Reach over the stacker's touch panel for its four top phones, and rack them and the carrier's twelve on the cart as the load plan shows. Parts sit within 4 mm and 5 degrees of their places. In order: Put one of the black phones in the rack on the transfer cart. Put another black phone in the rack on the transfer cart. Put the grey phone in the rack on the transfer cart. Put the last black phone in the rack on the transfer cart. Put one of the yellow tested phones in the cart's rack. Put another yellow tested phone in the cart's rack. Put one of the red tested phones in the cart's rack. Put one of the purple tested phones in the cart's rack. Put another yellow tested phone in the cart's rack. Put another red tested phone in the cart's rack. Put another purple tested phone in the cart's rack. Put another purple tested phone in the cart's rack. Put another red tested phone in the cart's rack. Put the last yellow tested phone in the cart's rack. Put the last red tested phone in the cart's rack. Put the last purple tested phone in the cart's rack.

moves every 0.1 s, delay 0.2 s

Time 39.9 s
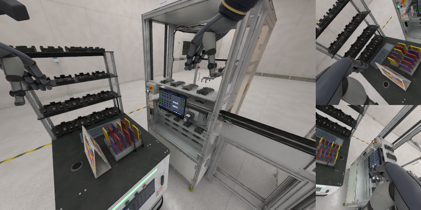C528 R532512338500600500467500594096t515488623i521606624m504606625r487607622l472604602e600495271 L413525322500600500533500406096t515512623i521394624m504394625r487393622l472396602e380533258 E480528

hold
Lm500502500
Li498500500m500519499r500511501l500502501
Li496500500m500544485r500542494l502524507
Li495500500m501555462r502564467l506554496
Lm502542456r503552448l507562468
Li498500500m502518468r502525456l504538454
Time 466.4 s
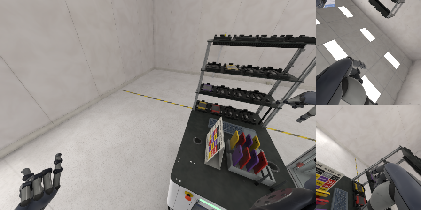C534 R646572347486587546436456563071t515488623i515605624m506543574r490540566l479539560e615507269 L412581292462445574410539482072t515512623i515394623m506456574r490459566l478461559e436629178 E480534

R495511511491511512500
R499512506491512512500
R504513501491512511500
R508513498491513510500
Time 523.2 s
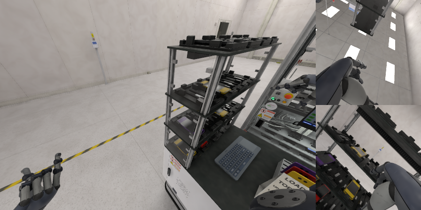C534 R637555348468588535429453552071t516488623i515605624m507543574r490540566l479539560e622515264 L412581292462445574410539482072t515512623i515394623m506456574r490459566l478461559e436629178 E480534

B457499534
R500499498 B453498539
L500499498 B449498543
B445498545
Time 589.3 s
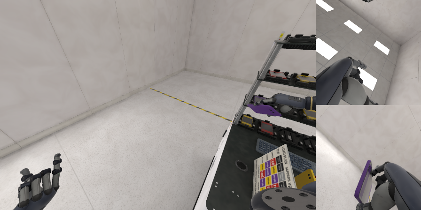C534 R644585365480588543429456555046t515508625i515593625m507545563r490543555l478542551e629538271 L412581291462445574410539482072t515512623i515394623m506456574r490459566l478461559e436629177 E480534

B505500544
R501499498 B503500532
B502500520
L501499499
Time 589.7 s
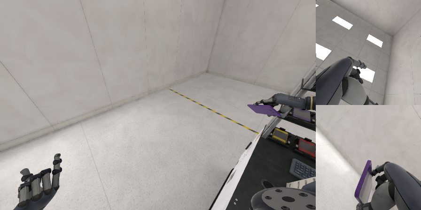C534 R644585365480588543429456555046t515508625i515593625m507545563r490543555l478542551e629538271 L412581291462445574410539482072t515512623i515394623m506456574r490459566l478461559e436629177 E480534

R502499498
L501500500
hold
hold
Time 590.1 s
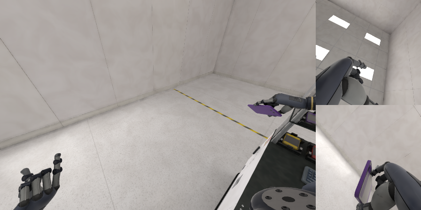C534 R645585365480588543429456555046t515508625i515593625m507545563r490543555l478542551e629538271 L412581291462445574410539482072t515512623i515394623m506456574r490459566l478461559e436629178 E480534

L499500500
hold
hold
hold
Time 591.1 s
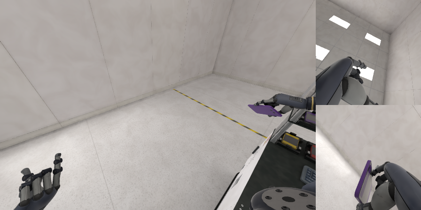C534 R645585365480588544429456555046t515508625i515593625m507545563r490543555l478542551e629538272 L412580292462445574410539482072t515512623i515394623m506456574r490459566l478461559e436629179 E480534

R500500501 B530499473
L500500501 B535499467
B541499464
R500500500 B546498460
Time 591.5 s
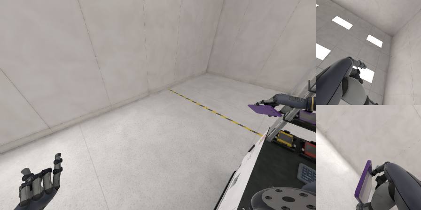C534 R645585365480588544429456555046t515508625i515593625m507545563r490543555l478542551e629538271 L412581292462445574410539482072t515512623i515394623m506456574r490459566l478461559e436629178 E480534

L499501502 B550498455
B554498452
B558497449
B562497443
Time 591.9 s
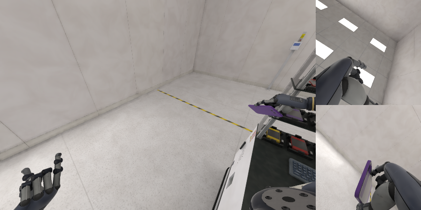C534 R645585364480588544429456555046t515508625i515593625m507545563r490543555l478542551e629538271 L412581292462445574410539482072t515512623i515394623m506456574r490459566l478461559e436629178 E480534

B565496442
B568496440
R501500500 B570496438
L501500501 B572496437
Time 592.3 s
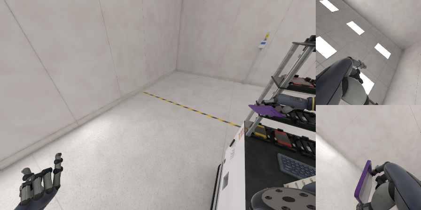C534 R645585365480588544429456555046t515508625i515593625m507545563r490543555l478542551e629538272 L412581292462445574410539482072t515512623i515394623m506456574r490459566l478461559e436629178 E480534

B573495435
B574495433
B575495434
B575495435
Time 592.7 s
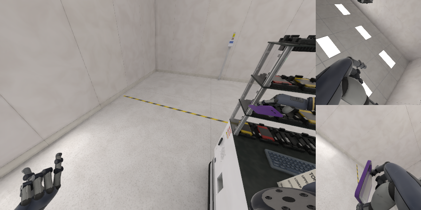C534 R645585364480588544429456555046t515508625i515593625m507545563r490543555l478542551e630538271 L412581292462445574410539482072t515512623i515394623m506456574r490459566l478461559e436629178 E480534

B575495435
B574495435
B572495436
B570496438
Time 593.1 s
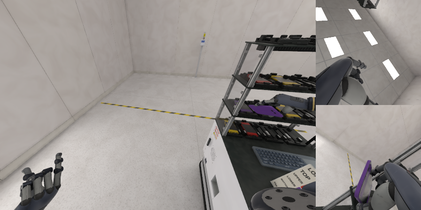C534 R645585364480588543429456555046t515508625i515593625m507545563r490543555l478542551e630538271 L412581292462445574410539482072t515512623i515394623m506456574r490459566l478461559e436629178 E480534

B568496441
B566496442
Rt500526496 B562496444
B559497449
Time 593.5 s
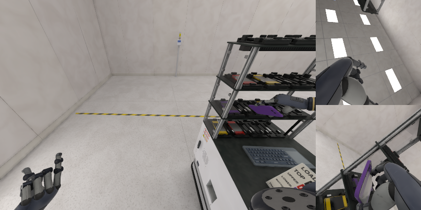C534 R645585364480588543429456555046t515508625i515593625m507545563r490543555l478542551e629538271 L412581292462445574410539482072t515512623i515394623m506456574r490459566l478461559e436629178 E480534

R500499499 B555497452
B551497455
B546497459
L500499498 B541498465
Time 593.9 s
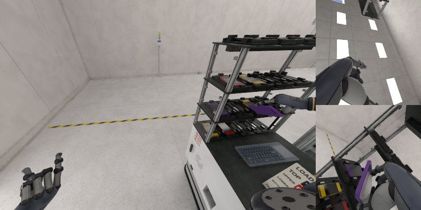C534 R645585364480588543429456555046t515508624i515593625m507545563r490543555l478542551e629538271 L412581292462445574410539482072t515512623i515394623m506456574r490459566l478461559e436629178 E480534

B536498470
R500499499 B531499475
L500500498 B526499480
B520499486
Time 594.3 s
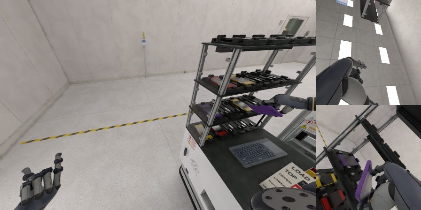C534 R645585364480588543429456555046t514508624i515593625m507545563r490543555l478542551e629538271 L412581292462445574410539482072t515512623i515394623m506456574r490459566l478461559e436629178 E480534

R499498499 L499500498 B514499490
Rt502526497 B508499494
hold
hold
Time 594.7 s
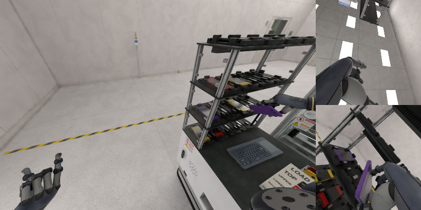C535 R645585364480588543429456555046t514508624i515593625m507545563r490543555l478542551e629538271 L412581291461445574410539482072t515512623i515394623m506456574r490459566l478461559e436629177 E480534

hold
hold
hold
hold
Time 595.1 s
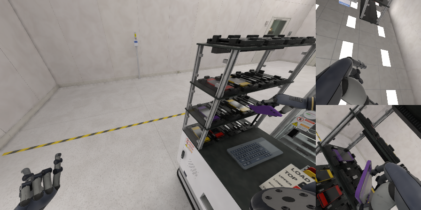C534 R645585365480588543429456555046t515508624i515593625m507545563r490543555l478542551e629538271 L412581292462445574410539482072t515512623i515394623m506456574r490459566l478461559e436629178 E480534

hold
hold
hold
hold
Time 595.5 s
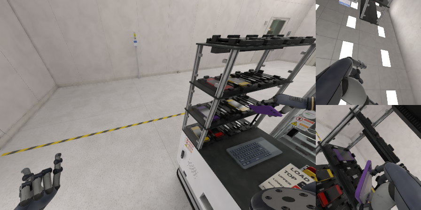C534 R645585365480588543429456555046t515508624i515593625m507545563r490543555l478542551e629538271 L412581292462445574410539482072t515512623i515394623m506456574r490459566l478461559e436629178 E480534

B500500500
hold
R503499497502498498500
R507500492506495495500
R510500489509492493500
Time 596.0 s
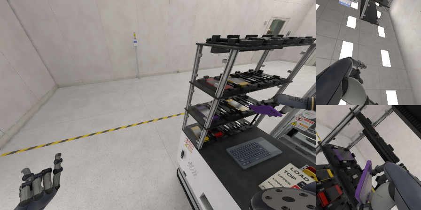C534 R645585365480588544429456555046t515508624i515593625m507545563r490543555l478542551e629538271 L412581292462445574410539482072t515512623i515394623m506456574r490459566l478461559e436629178 E480534

R512501487510490491500
R509503488510489490500
R504504491510489490500
R497504495510488491500
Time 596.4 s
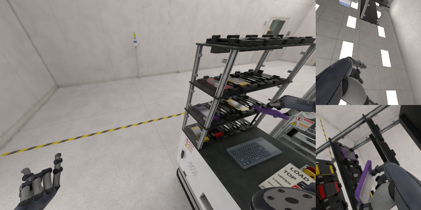C534 R649585360484583553418459540046t515508624i515593626m507545563r490543555l478542551e630540270 L412581292462445574410539482072t515512623i515394623m506456574r490459566l478461559e436629178 E480534

R492505497510488490500
R489507499510488490500
R487509499510488490500t503527497i501474499
R485510500510488490500
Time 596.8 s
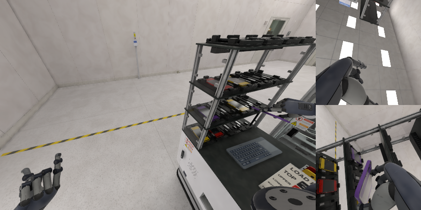C534 R648587359486577562407467519046t515508624i515593626m507545563r490543555l478542551e630541269 L412581292462445574410539482072t515512623i515394623m506456574r490459566l478461559e436629178 E480534

R484512500509488490500
R482513500509488489500
R480515501510489489500t500526496
R477516506510489490500
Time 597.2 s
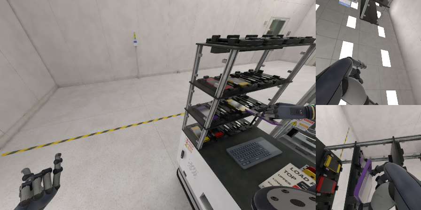C534 R642592359485570570402481498046t517508624i515593625m507545563r490543555l478542551e630541268 L412581292462445574410539482072t515512623i515394623m506456574r490459566l478461559e436629178 E480534

R474517513509490491500
R474514525507492493500
R477509537504496496500
R480506543501499498500t499526497
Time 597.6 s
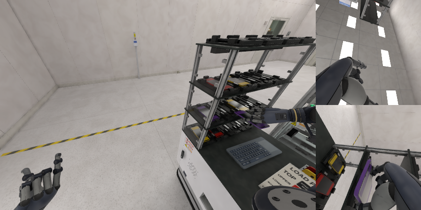C534 R632599364483562577402497481046t517508624i515593625m507545563r490543555l478542551e631542268 L412581292462445574410539482072t515512623i515394623m506456574r490459566l478461559e436629178 E480534

R483503543
R485502540500500500500
R486501537
R486500534
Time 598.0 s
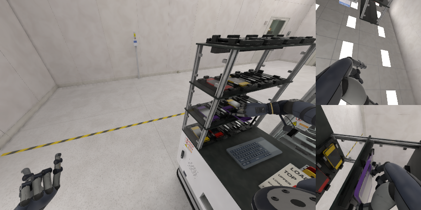C534 R623602382483561578402500479046t516508624i515593625m507545563r490543555l478542551e629551279 L412581291462445574410539482072t515512623i515394623m506456574r490459566l478461559e436629178 E480534

R488499530
R492499520
R496499508
hold
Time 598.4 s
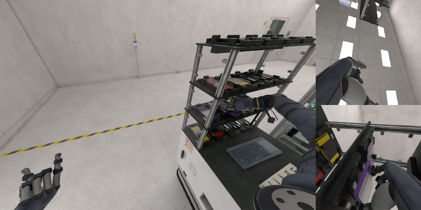C534 R618602396482561578402500478046t516508624i515593625m507545563r490543555l478542551e622562293 L412581291462445574410539482072t515512623i515394623m506456574r490459566l478461559e436629178 E480534

hold
hold
hold
hold
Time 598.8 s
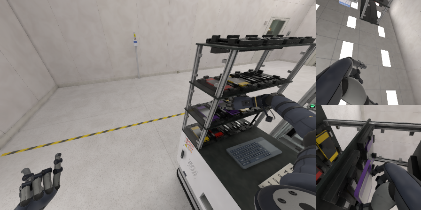C534 R618602397483560578402500479046t516508624i515593625m507545563r490543555l478542551e621564295 L412581292462445574410539482072t515512623i515394623m506456574r490459566l478461559e436629178 E480534

R500499500
hold
Rt499527497
R498501503501500500500
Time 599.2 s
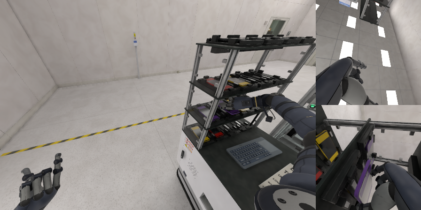C534 R618602397483560578402500479046t516508624i515593625m507545563r490543555l478542551e621564295 L412581292462445574410539482072t515512623i515394623m506456574r490459566l478461559e436629178 E480534

R495505510
R494507512502500500500
R495507509
R498507505
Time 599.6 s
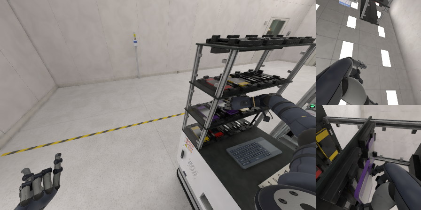C534 R617603399483560578402500478046t514508624i515593625m507545563r490543555l478542551e620565297 L412581292462445574410539482072t515512623i515394623m506456574r490459566l478461559e436629178 E480534

R499508501
R500509499
R500509499
R500506500
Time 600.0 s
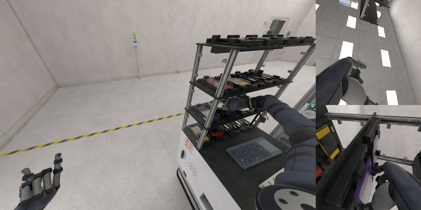C534 R616607401483559579402500479046t514508624i515593625m507545563r490543555l478542551e617567300 L412581292462445574410539482072t515512623i515394623m506456574r490459566l478461559e436629178 E480534

hold
hold
hold
hold
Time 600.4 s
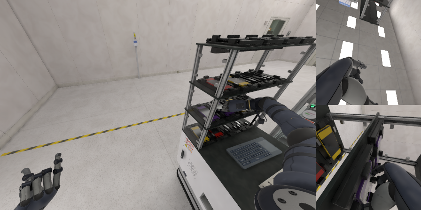C534 R616609401483559579402500479046t514508624i515593625m507545563r490543555l478542551e617568300 L412581292462445574410539482072t515512623i515394623m506456574r490459566l478461559e436629178 E480534

Rt502527496
hold
hold
hold
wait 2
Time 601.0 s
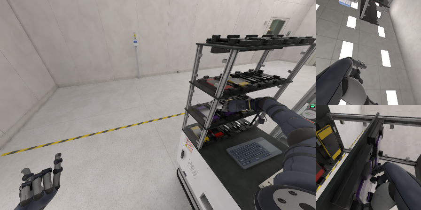C534 R616609401483559579402500479046t515508624i515593625m507545563r490543555l478542551e617568300 L412581292462445574410539482072t515512623i515394623m506456574r490459566l478461559e436629178 E480534

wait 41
Rt500514499i501486501
Rt500501500i500499500
Rt500499500i500501500
Rt500498500i500502500
Rt500497500i500503500
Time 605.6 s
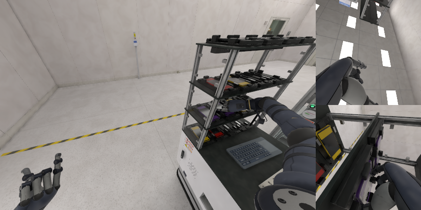C534 R616609401483559579402500479048t515507624i515594625m507545563r490543555l478542551e617568300 L412581292462445574410539482072t515512623i515394623m506456574r490459566l478461559e436629178 E480534

Rt500490500i500506500m500499502r500499502l500499501
Rt500482498i500510498m500499506r500498504l500499504
Ri500507498r500497505l500499503
Rt500491499i500503499m500500506r500499506l501499505
Rt500496499m500500506r500499504l500500503
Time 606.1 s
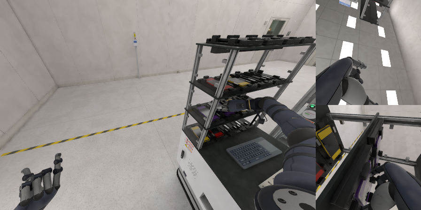C534 R616609401483559579402500479061t515497624i515603625m507544565r490542557l478541552e617568301 L412581292462445574410539482072t515512623i515394623m506456574r490459566l478461559e436629178 E480534

Rl500500503
Rt501499500r500500502l500500502
Rr500500502
Rt501500500m500500501r500500502
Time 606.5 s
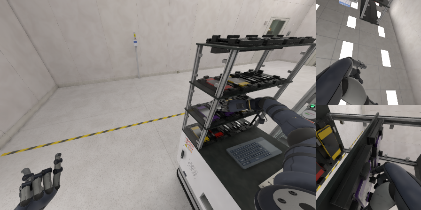C534 R616609401483559579402500479072t514487622i515605624m507544573r490540563l478540557e617568301 L412581292462445574410539482072t515512623i515394623m506456574r490459566l478461559e436629178 E480534

Rr500500502l500500501
Rt502502500
Rt502502501
Rt502502501l501499501
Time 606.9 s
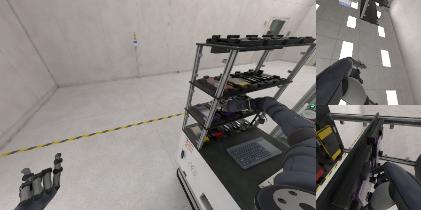C534 R616609401483559579402501479074t514486622i515605624m507544574r490540565l478540558e617568301 L412581292462445574410539482072t515512623i515394623m506456574r490459566l478461559e436629178 E480534

Rt502502501
hold
R500500500
R500499500
R501494497
R503484490
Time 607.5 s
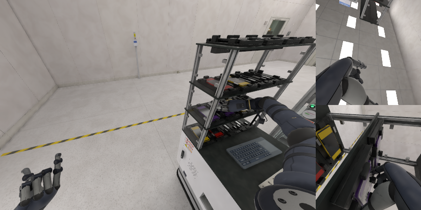C534 R616609401483559579402501478071t515488623i515605624m507544574r490540566l479539560e617568301 L412581292462445574410539482072t515512623i515394623m506456574r490459566l478461559e436629178 E480534

R508480478t499500500
R514484464
R517491454t499499500
R518494450
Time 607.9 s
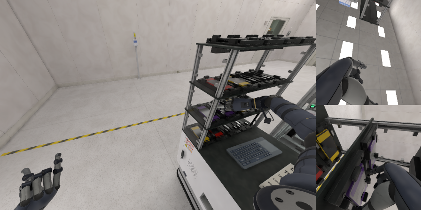C534 R618603395483559579402501479071t516489623i515606624m507544574r490540566l479539560e622564294 L412581291462445574410539482072t515512623i515394623m506456574r490459566l478461559e436629178 E480534

R515491452498501501500e512462462
R508483455496503503500
R499474461494505505500
R491467469491508507500
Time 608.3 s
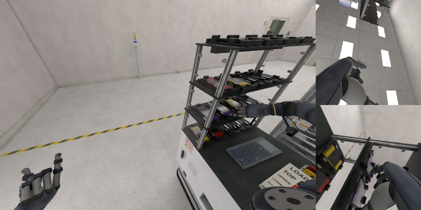C534 R625599375484560578402500480072t515488623i515606624m507544574r490540566l479539560e629547277 L412581292462445574410539482072t515512623i515394623m506456574r490459566l478461559e436629178 E480534

R486464477489510509500
R486467482489510509500
R489473485489510509500
R492478487489511510500
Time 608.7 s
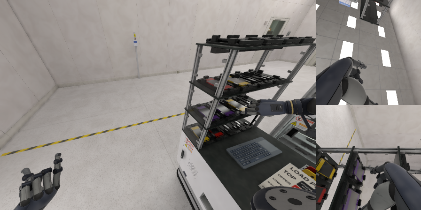C534 R621586362487568572401487494072t515488623i515606624m507544574r490540566l479539560e629533262 L412580292461445574410539482072t515512623i515394623m506456574r490459566l478461559e436629178 E480534

R495482487489512510500
R497485488489511509500
R499488490489511509500
R500491491490511509500
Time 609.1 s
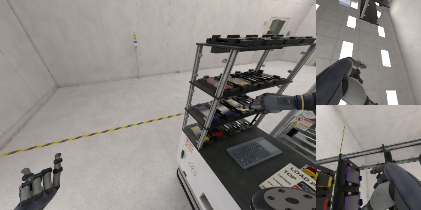C534 R618577355488578562404474514072t515488623i515606624m507544574r490540566l479539560e626523255 L412580292461445574410539482072t515512623i515394623m506456574r490459566l478461559e436629178 E480534

R502494491490512509500
R504496492490512509500
R505497493490511508500
R504499494491509507500
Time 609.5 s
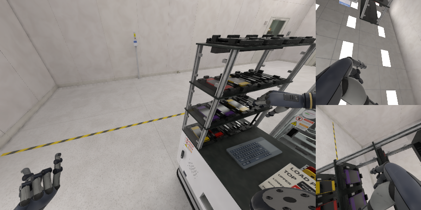C534 R619574351487585551413466535072t515488623i515606624m507544574r490540566l479539560e623517251 L412581292461445574410539482072t515512623i515394623m506456574r490459566l478461559e436629178 E480534

R502500496494506505500
hold
hold
R500499500500500500500
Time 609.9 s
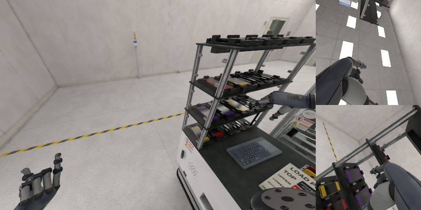C534 R620574349485589544421463548072t515488623i515606624m507544574r490540566l479539560e621513251 L412581292462445574410539482072t515512623i515394623m506456574r490459566l478461559e436629178 E480534

hold
B498500502
R500500500 B493500507
B486500513
B478500520
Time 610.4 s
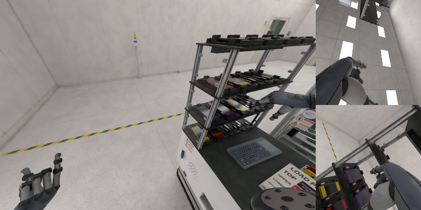C534 R620574349485589543421463548072t515488623i515606624m507544574r490540566l479539560e621513250 L412581291462445574410539482072t515512623i515394623m506456574r490459566l478461559e436629178 E480534

B471499527
R500499498 B465499534
B459499539
L500500499 B452498544
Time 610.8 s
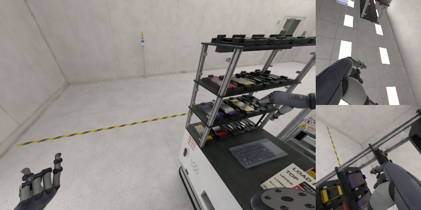C534 R620574349485589543421463548072t515488623i515606624m507544574r490540566l479539560e621513251 L412581292462445574410539482072t515512623i515394623m506456574r490459566l478461559e435629181 E480534

B447498550
R500499498 L500499497 B442497554
B438497558
B434496561
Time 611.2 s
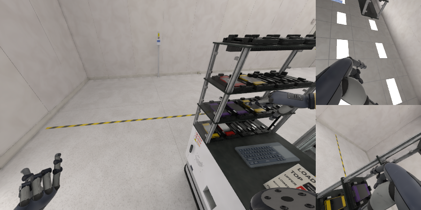C534 R620574349485589543421463548072t515488623i515606624m507544574r490540566l479539560e621513251 L412581291462445574410539482072t515512623i515394623m506456574r490459566l478461559e434629182 E480534

B432496563
B429496566
B428495567
B427495569
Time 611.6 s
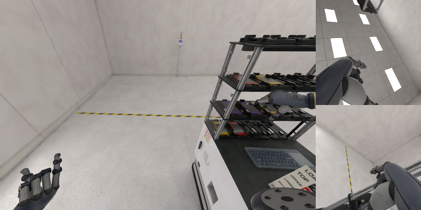C534 R620574349485589543421463548072t515488623i515606624m507544574r490540566l479539560e621513252 L412581291462445574410539482072t515512623i515394623m506456574r490459566l478461559e434629183 E480534

B427495567
B427495566
B428495566
B431496563
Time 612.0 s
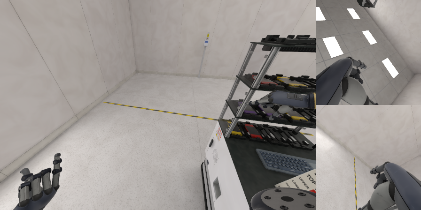C534 R620573349485589543421463548072t515488623i515606624m507544574r490540566l479539560e621513252 L412581291462445574410539482072t515512623i515394623m506456574r490459566l478461559e434629183 E480534

B434496560
B437496558
B441496555
B446497549
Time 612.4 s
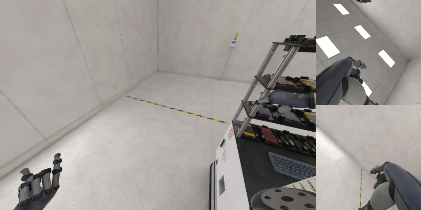C534 R620574349485589544421463548072t515488623i515606624m507544574r490540566l479539560e621513252 L412580291462445574410539482072t515512623i515394623m506456574r490459566l478461559e434629183 E480534

B451497543
R501501501 B457498538
B464498533
B470499527
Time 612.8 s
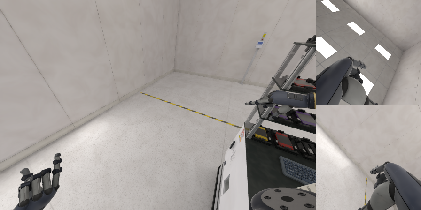C534 R620574349485589544421463548072t515488623i515606624m507544574r490540566l479539560e621513252 L412580291462445574410539482072t515512623i515394623m506456574r490459566l478461559e434629182 E480534

L500501503 B477499520
R500500501 B484499513
B491499508
hold
